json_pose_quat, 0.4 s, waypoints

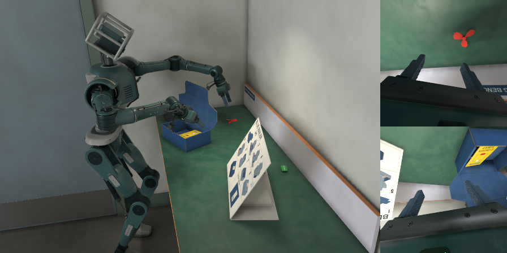R 496 -212 227, 38 59 -71, -85 53 -1, 93. L 651 256 154, 34 -6 -94, 15 99 -1, 80. Base. Camera 696 -1784 944, -13 90 -42, 99 12 -6
{"right": {"position": [0.496, -0.212, 0.227], "rotation": [0.333, -0.448, 0.810, 0.179], "gripper": 0.093}, "left": {"position": [0.651, 0.256, 0.154], "rotation": [0.172, 0.074, 0.982, -0.019], "gripper": 0.080}, "base": [0.000, 0.000, 0.000]}

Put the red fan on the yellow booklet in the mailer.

{"left": {"position": [0.659, 0.308, 0.073], "rotation": [0.173, 0.112, 0.978, -0.017]}}
